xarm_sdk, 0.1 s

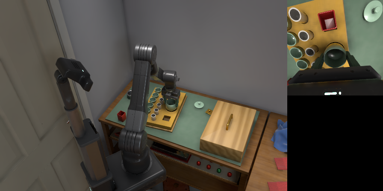R 473 299 90, 0 0 -100, 54 -84 0, 68. Base. Camera -276 -917 1445, 31 68 -66, 87 -49 -9
arm.set_servo_cartesian([473.3, 299.2, 89.8, -179.9, -0.2, 32.7])
arm.set_gripper_position(527)
base.move(0.0, 0.0, 0.0)

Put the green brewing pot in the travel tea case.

arm.set_servo_cartesian([473.6, 299.0, 75.4, -179.9, -0.3, 32.6])
arm.set_gripper_position(481)
base.move(0.0, -0.2, 0.0)
